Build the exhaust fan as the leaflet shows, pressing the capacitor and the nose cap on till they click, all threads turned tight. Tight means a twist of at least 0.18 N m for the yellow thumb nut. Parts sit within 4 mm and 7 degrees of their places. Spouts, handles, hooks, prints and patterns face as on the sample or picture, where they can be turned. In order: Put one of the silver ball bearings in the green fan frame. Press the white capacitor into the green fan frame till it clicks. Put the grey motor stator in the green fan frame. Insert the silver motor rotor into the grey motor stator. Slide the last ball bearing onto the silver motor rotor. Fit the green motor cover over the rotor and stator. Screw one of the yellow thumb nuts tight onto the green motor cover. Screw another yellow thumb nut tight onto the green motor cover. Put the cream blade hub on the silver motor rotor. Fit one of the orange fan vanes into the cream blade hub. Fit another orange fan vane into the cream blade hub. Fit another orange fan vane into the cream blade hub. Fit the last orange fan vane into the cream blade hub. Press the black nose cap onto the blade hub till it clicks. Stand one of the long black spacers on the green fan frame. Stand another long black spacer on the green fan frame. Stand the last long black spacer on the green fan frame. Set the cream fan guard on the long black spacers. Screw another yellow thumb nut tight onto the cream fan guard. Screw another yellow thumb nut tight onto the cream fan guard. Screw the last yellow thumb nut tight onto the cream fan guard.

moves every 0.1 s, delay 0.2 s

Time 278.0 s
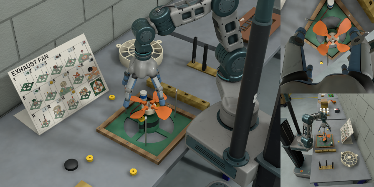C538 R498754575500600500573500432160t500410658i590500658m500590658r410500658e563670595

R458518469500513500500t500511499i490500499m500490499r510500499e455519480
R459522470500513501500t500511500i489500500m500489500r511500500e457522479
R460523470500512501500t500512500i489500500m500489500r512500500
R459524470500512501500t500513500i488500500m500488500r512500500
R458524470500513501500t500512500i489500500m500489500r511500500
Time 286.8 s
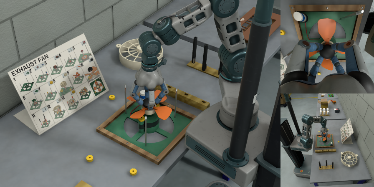C538 R507770583500600500515500401044t500468656i532500656m500532657r468500656e569670597

Rt500497500r497500500
hold
R500499500m500501500
R501491502i502500500m500502500r498500500
R503481506500501500500t500502502i496500501m500496501r504500501
R509478518500505500500t500508502i490500501m500490501r510500501
R516480531500510500500t500509502m500490501
R521486542500513500500t500503499i495500498m500495498r505500498
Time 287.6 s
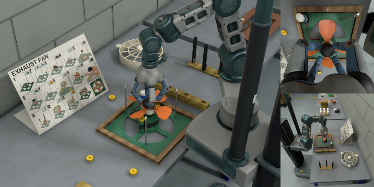C538 R508766584500600500514500401051t500465656i535500657m500535657r465500657e571670598

R524491548500514499500t500514494i479500491m500479491r521500491
R525494550500515499500t500506498i492500497m500492497r508500497
R526495551500516500500t500514495i481500492m500481492r519500492
R526495551500515500500t500518491i476500485m500476485r524500485
R526495551500515500500t500494503i510500505m500510505r490500505
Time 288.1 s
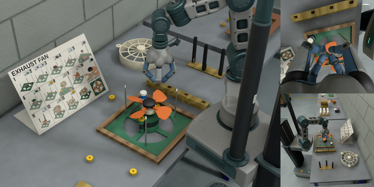C538 R518759606500600500491500400016t500480654i515500653m500516653r484500653e586667602

R525495550501515499500i515500507
R525496550501516499500r486500507
R525497551501516500500
R525498551500515500500
R525498551500515500500e503505514
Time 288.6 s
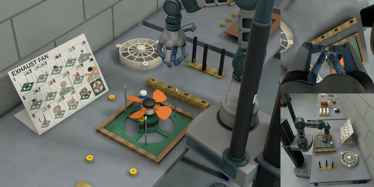C538 R532756633500600499463500407026t500477657i521500656m500522657r478500656e594667605

R525499551501516499500
R527500551501516500500
R525501551501515500500
R525502551501515500500
R525502551501515500500
